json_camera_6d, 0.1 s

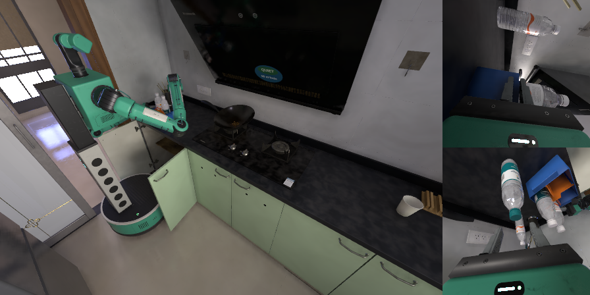R -358 -427 1492, -11 24 96, -98 16 -15, 60. L -614 -383 1766, 97 -17 16, -4 -78 -63, 14. Base. Camera 1687, -3 -78 -63
{"right": {"position": [-0.358, -0.427, 1.492], "rotation": [0.192, 0.956, -0.221, -0.975, 0.160, -0.152], "gripper": 0.060}, "left": {"position": [-0.614, -0.383, 1.766], "rotation": [-0.227, -0.604, 0.764, -0.036, -0.779, -0.626], "gripper": 0.014}, "base": [0.000, 0.000, 0.000]}

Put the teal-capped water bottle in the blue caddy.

{"right": {"position": [-0.360, -0.416, 1.514], "rotation": [0.192, 0.956, -0.221, -0.975, 0.161, -0.151], "gripper": 0.060}, "left": {"position": [-0.614, -0.380, 1.767], "rotation": [-0.227, -0.603, 0.765, -0.031, -0.780, -0.625], "gripper": 0.000}, "base": [0.000, 0.000, 0.000]}
